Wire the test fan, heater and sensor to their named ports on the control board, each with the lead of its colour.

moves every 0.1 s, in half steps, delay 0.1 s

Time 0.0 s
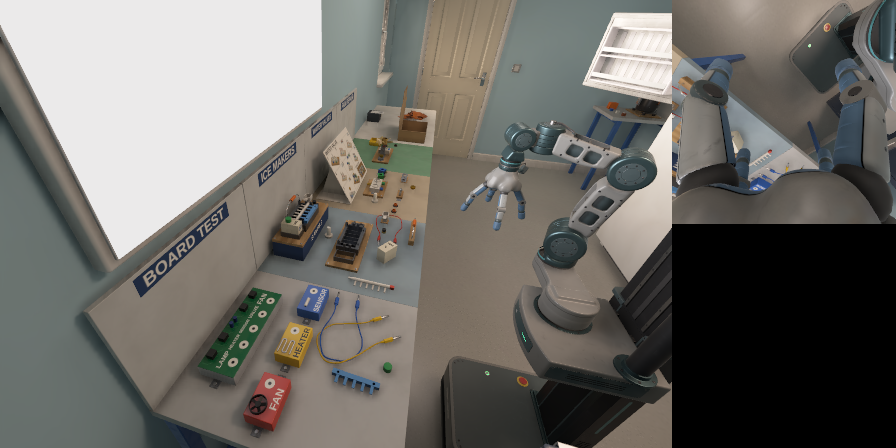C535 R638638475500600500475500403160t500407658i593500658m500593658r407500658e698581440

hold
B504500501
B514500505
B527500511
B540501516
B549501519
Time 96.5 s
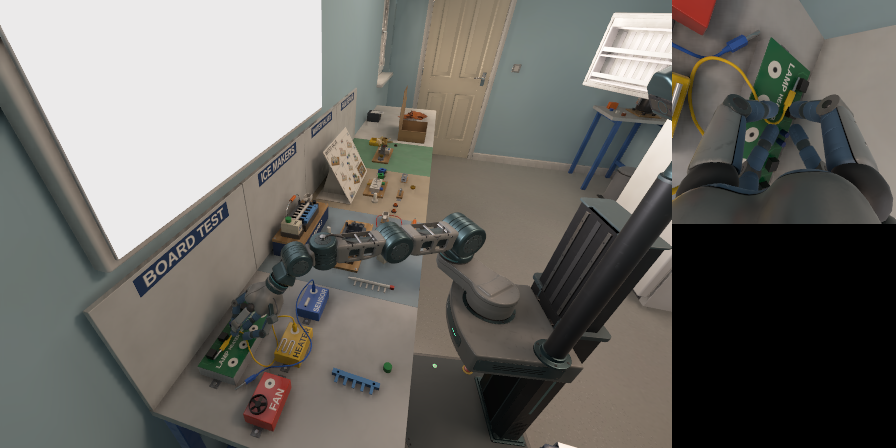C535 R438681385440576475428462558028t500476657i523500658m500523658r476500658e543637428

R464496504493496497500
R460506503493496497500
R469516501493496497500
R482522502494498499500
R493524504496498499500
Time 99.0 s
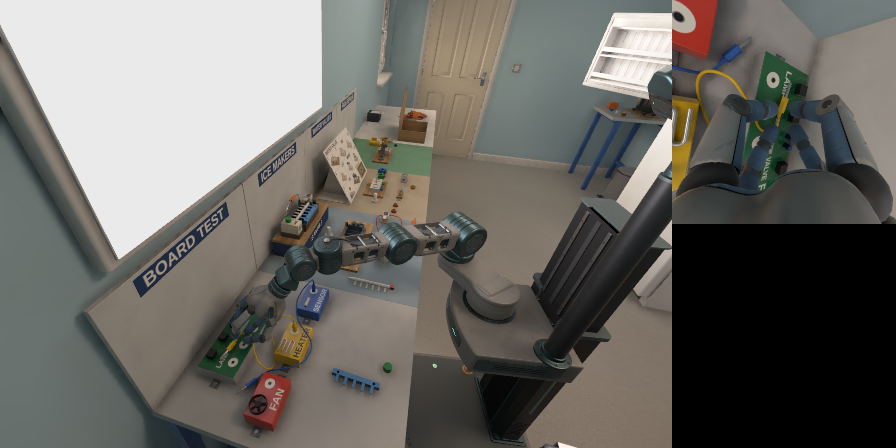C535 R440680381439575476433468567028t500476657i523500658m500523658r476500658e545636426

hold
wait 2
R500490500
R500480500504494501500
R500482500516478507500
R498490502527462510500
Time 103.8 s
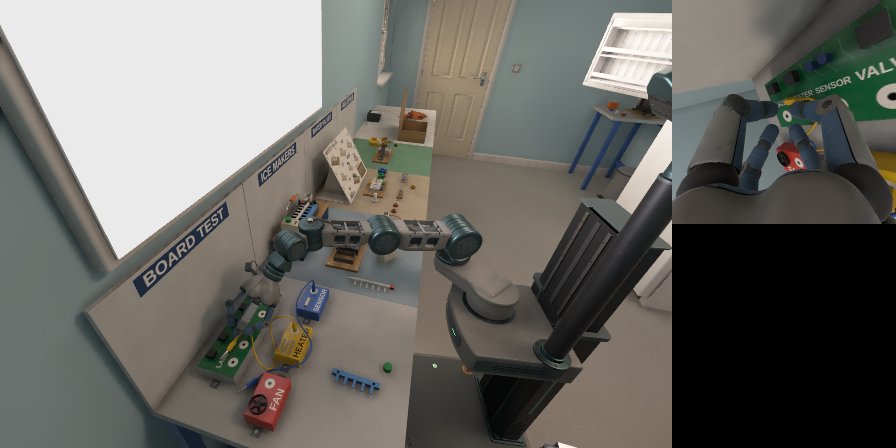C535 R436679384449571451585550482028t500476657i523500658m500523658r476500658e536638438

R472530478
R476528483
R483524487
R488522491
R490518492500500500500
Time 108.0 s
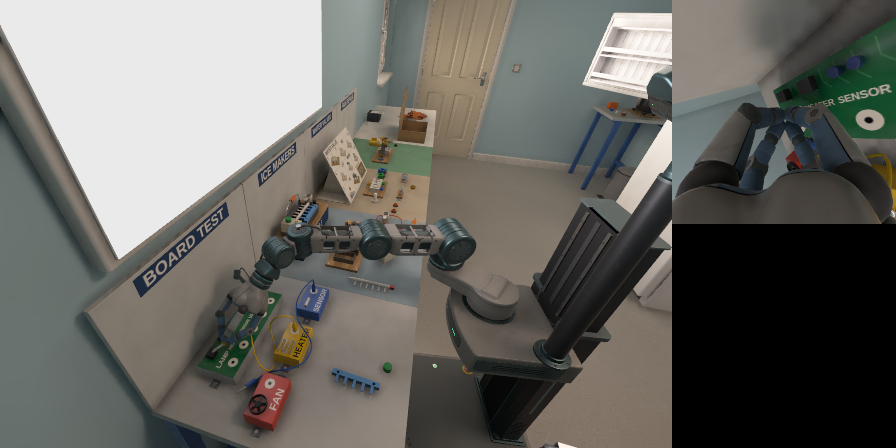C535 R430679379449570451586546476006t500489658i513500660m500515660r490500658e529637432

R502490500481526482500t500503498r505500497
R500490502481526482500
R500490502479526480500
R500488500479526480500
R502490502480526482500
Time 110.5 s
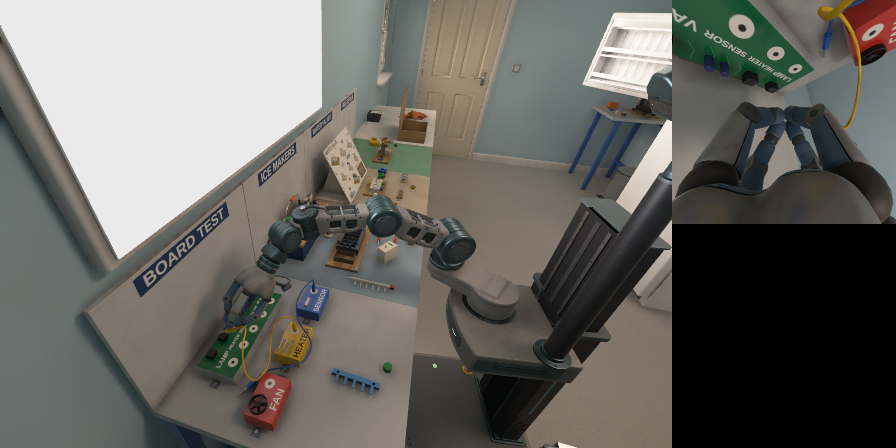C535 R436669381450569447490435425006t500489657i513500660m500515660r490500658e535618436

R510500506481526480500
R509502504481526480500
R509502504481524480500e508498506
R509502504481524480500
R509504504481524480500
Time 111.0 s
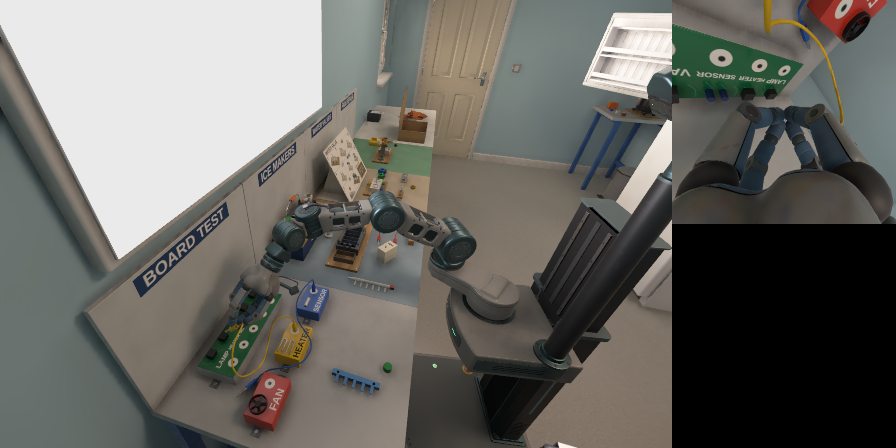C535 R438669382451569446460427444006t500489657i513500660m500515660r490500658e537616437

R509504504481526480500
R507506505481526480500
R507508503481524480500
R505508503481524480500
R504508501481524480500
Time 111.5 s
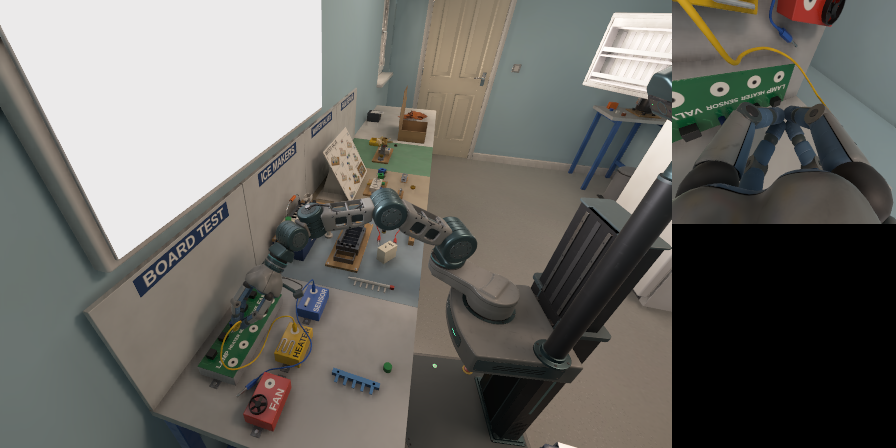C535 R440670383451568446438429466006t500489657i513500660m500515660r490500658e538614438

R504510501481524480500
R502510502481526480500
R503510503481526480500
R502508502481524480500
R502510502481524480500
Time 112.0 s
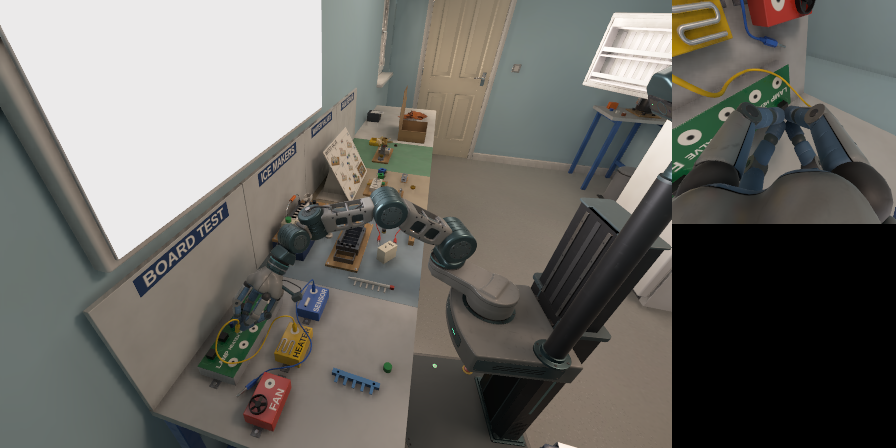C535 R441673384451568445421439496006t500489657i513500660m500515660r490500658e539613438

R502510500481524480500
R502510500481522482500
R500516500489514488500
R500522502495506495500
R502526500
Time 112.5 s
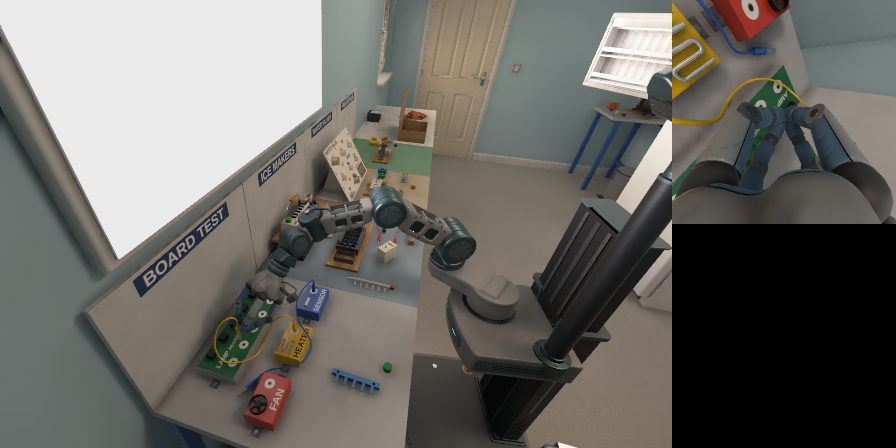C535 R442677384452567444413455521006t500489657i513500660m500515660r490500658e538614438

R502524500
R500514500
hold
Rt500517490i469500481m500470482r525500484
Rt500530478i453500460m500453461r542500463
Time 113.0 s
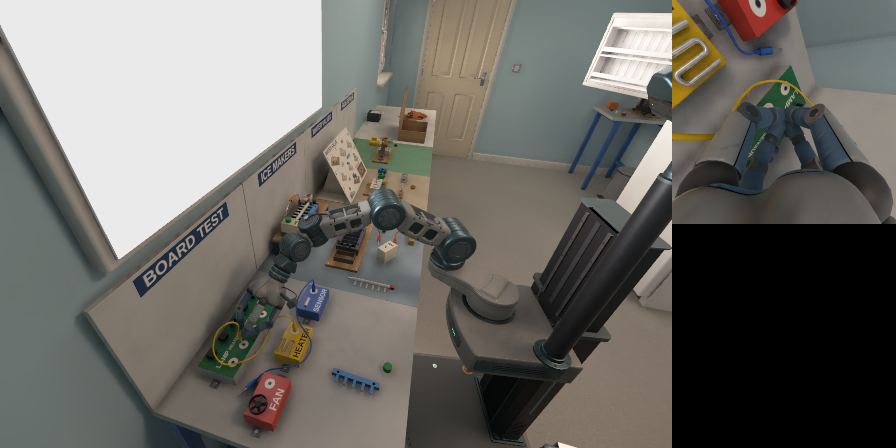C535 R442681384452567444413455521006t500489657i513500660m500515660r490500658e537615438

Rt500537470i446500445m500446446r549500449
Rt500536471r549500450
Rt500536471
hold
Rt500537471r549500450
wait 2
R502502502493500504500t500538471
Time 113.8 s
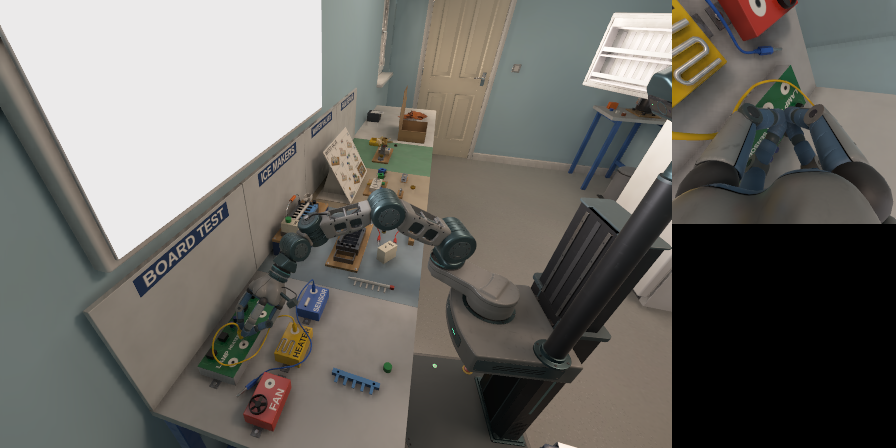C535 R442681384452567444413455521003t500491657i511500660m500514659r493500657e537615438

R505506503485500505500r550500449e502516520
R503508503487500505500t500538470
R502508500r550500448
R501510496
R500512500
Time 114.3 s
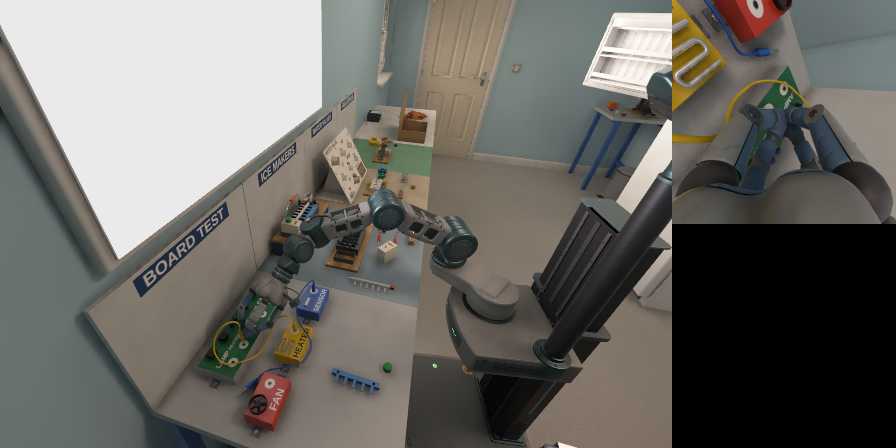C535 R442682384450561439415454525003t500492657i511500660m500514659r493500658e538617441

R500514502
R500516500
R500514498
R500512500
hold
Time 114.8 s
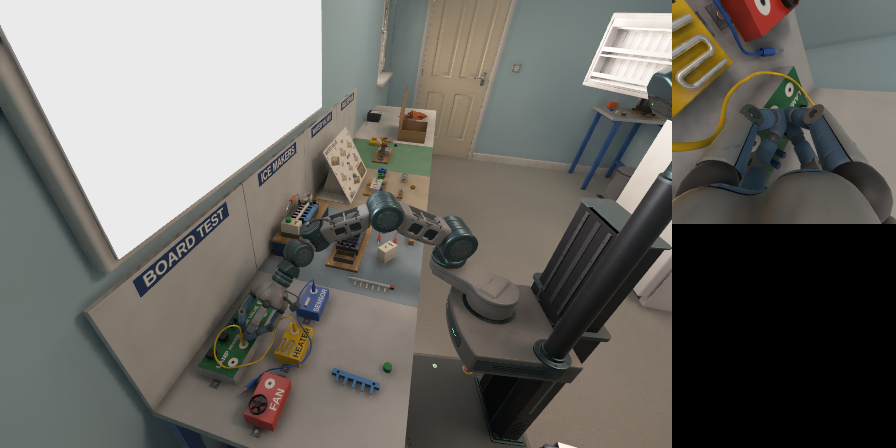C535 R442685384449561439415454525003t500492657i511500660m500514659r493500658e537619441

R502508500
hold
hold
hold
hold
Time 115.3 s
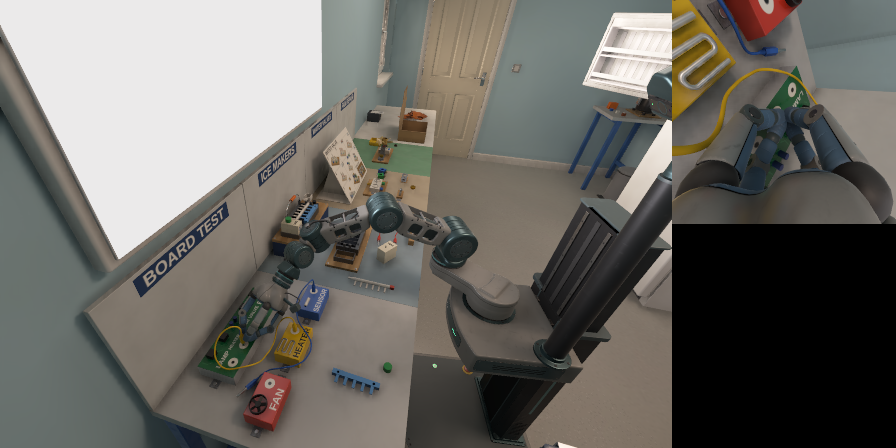C535 R442687384449561439415454525003t500492657i511500660m500514659r493500658e537619441

hold
hold
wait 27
R500498500503500497500t500535473i450500451m500450452r547500453
R500496500507500494500t500517487i470500475m500469475r527500477
R500494500512500489500t500492498i502500494m500500494r494500496
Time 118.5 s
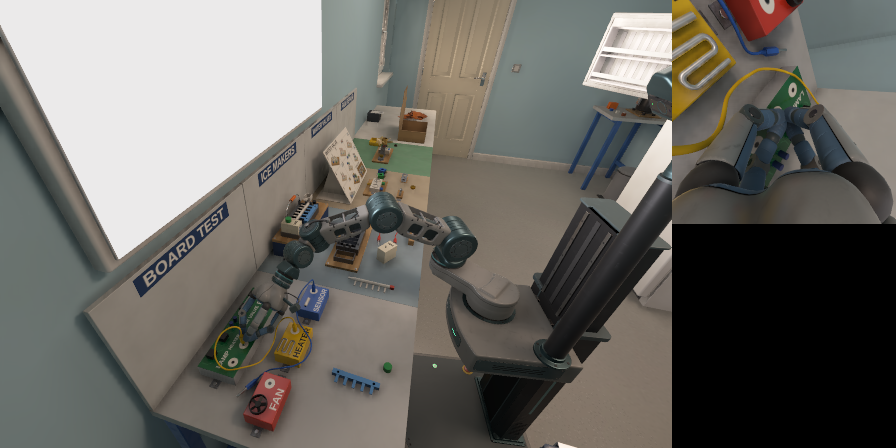C535 R442687384451564441414455524004t500491657i511500659m500514659r493500658e537619440

R500492498516500488500t500481500i517500498m500514498r479500500
R495488495520500489500t500482501i519500499m500516499
R492486492521498491500t500486502i519500501m500516501
R490490490523498493500t500495501i507500501m500507501
R488490491523500493500t500499500i501500500m500501500r497500500
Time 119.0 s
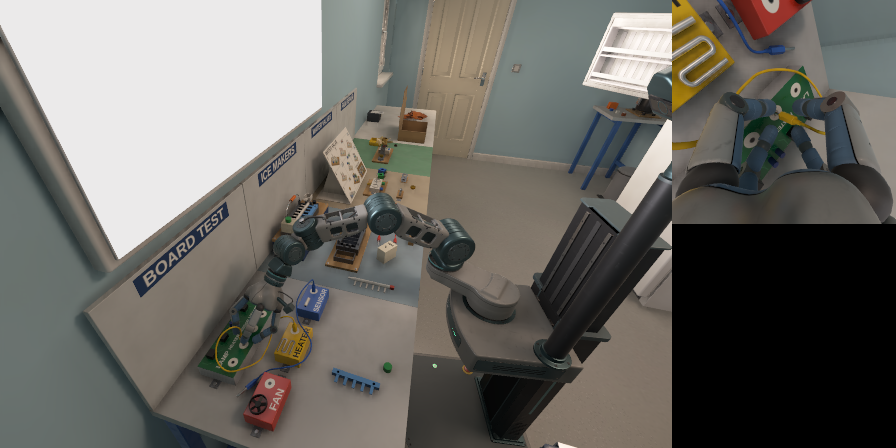C535 R441685383458577452409460515040t500471658i531500657m500531657r473500658e534616433

R490488490521500493500i498500500m500498500
R490490490521498493500i498500500
hold
R498498498506500499500
hold
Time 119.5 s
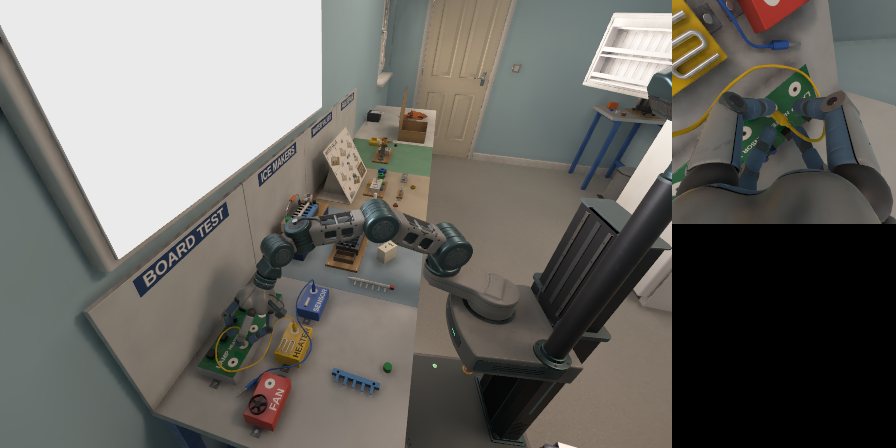C535 R439683381462585463408463509038t500472657i529500657m500529657r471500658e531617426

hold
hold
hold
R500500498500500502500t500505500i495500500m500496500r505500500
R502502498503500503500
R502502500503500503500t500505500i495500500m500496500r505500500
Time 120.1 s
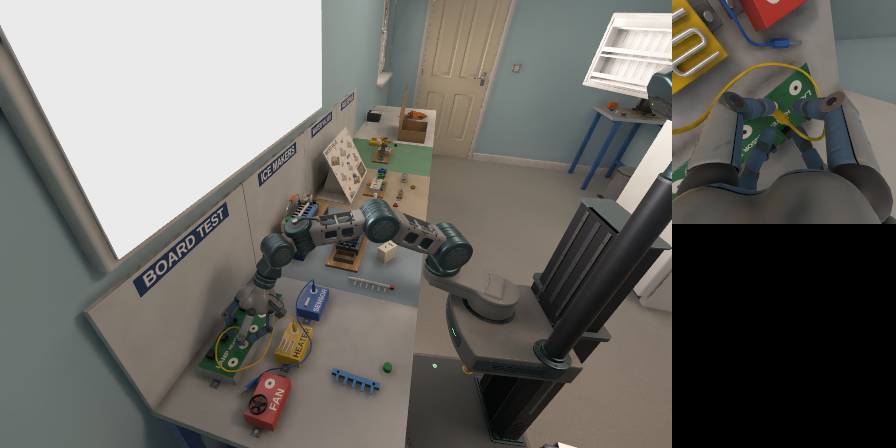C535 R439683381461585464408462509034t500474657i527500657m500527657r473500658e532616425

Rt500505500i495500500m500496500r505500500
R500500500t500505500i495500500m500496500r505500500
Rt500505500i495500500m500496500r505500500
Rt500505500i495500500m500496500r505500500
Rt500505500i495500500m500496500r505500500
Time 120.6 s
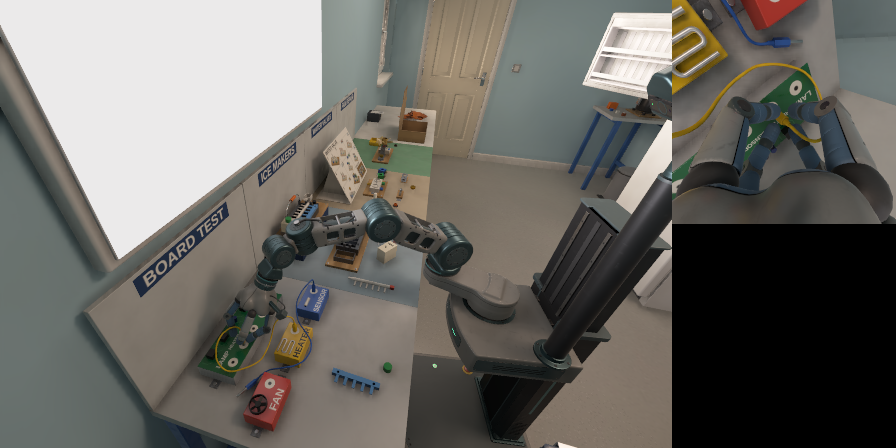C535 R439683381460585465408461508021t500482657i519500657m500521657r481500658e532616425

Rt500505500i495500500m500496500r505500500
Rt500505500i495500500m500496500r505500500
Rt500501500i495500500m500496500r501500500
Ri500500499m500496500
R500504500t500499499i500500499m500495500
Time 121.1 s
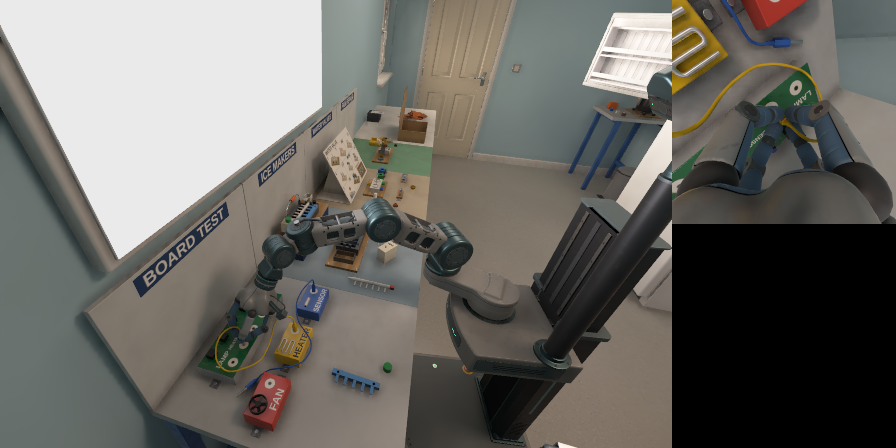C535 R439683381460585465408461508011t500486658i514500658m500516658r484500659e532616425

R500510500t500509496i488500494m500490495r514500493
R502516500t500523487i467500479m500471480r533500478
R500518498t500533476i453500459m500457461r547500459
R500522498t500534473i451500453m500453455r549500453
R500526500t500534473m500454455r549500453
